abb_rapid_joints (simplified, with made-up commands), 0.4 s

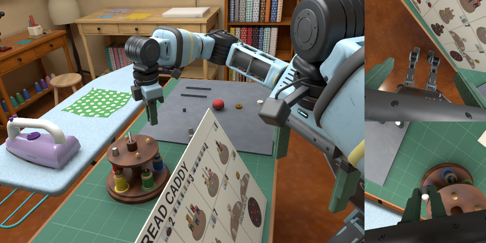R joints -27 112 73 97 103 -102 22, 483 -437 161, 0 -1 -100, -10 99 -1, 17. L joints 144 18 -64 102 -59 115 -83, 362 53 299, 0 0 -100, 0 -100 0, 110. Torso joints 355. Base. Camera 618 301 592, -25 -82 -52, -94 33 -7
T_ROB_R: MoveAbsJ [-26.8,112.0,72.9,96.6,102.8,-101.9,22.0], v10, fine, tool0;
T_ROB_R: g_MoveTo 16.7;
T_ROB_L: MoveAbsJ [143.7,17.7,-64.3,102.2,-58.9,114.6,-83.4], v10, fine, tool0;
T_ROB_L: g_MoveTo 110.0;
Set_torso [355.2];
Set_base [0.0,0.0,0.0];

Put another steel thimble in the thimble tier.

T_ROB_R: MoveAbsJ [-28.6,121.0,72.8,94.1,105.7,-98.4,27.8], v200, fine, tool0;
T_ROB_R: g_MoveTo 14.6;
T_ROB_L: MoveAbsJ [143.6,17.7,-64.3,102.2,-58.9,114.6,-83.3], v10, fine, tool0;
Set_base [-0.1,0.0,0.0];
